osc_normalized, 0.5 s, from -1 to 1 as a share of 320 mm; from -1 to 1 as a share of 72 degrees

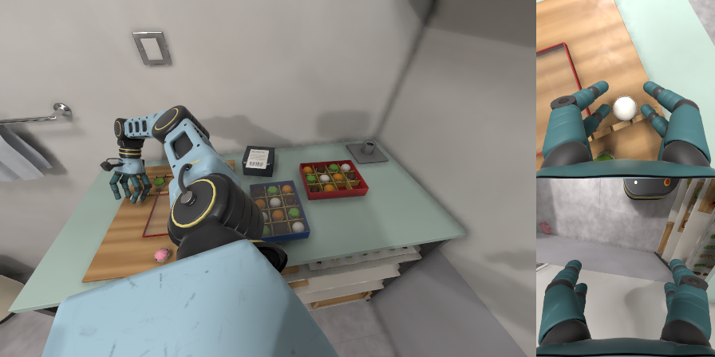R 484 -204 244, 0 0 -100, 0 100 0, 112, tips 19 -66 131, 19 66 131, -19 66 131, -19 -66 131. L -205 649 51, -31 -45 -84, -82 58 0, 45, tips 19 31 131, 19 -30 131, -19 -30 131, -19 30 131. Base. Head 70 44. Camera 80 79 558, 25 67 -70, 94 -35 0

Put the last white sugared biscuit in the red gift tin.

[0.000, 0.000, 0.000, 0.000, 0.000, 0.000, -1.00, 0.000, 0.000, 0.000, 0.000, 0.000, 0.000, 0.000, 0.000, 0.000, 0.000, 0.000, 0.000, 0.000, 0.001, -0.002, 0.000, 0.000, 0.000, 0.19, 0.000, 0.000, 0.000, 0.000, 0.000, 0.000, 0.000, 0.000, 0.000, 0.000, 0.000, 0.000, 0.000, 0.000, 0.000, 0.000, 0.000]
